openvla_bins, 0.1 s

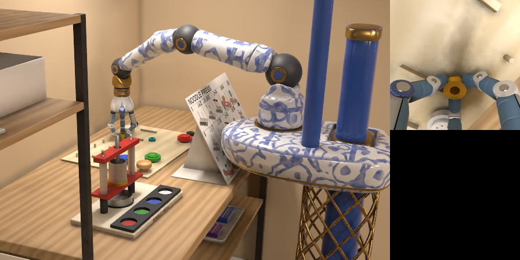R -272 14 2156, -2 95 31, -92 -15 37, 23, tips 0 -19 146, 17 9 146, -18 10 147. Base. Camera 725, 3 -95 -31

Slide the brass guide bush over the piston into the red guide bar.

128 128 128 128 128 128 15 128 128 128 128 128 128 128 128 128 128 128 128
